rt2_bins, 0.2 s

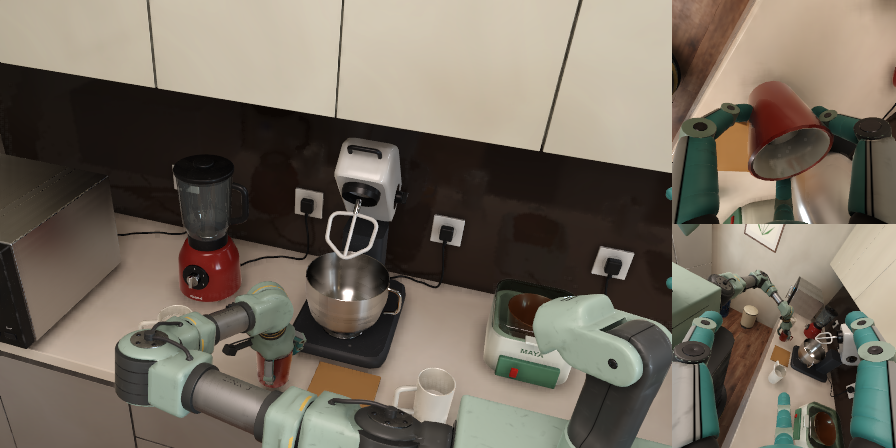R 324 -116 608, -6 95 -30, 100 4 -5, 142, tips 0 -82 147, 71 41 147, -71 41 147. L 452 515 101, 39 9 -91, 30 93 22, 69, tips 0 41 145, 39 -23 146, -35 -21 146. Camera -455 176 1031, 83 21 -52, 28 -96 6

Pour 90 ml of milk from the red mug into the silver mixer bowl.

0 128 128 128 128 128 128 0 128 128 128 128 128 128 128 128 128 128 128 128 128 128 128 159 128 128 128 128 128 128 129 127 128
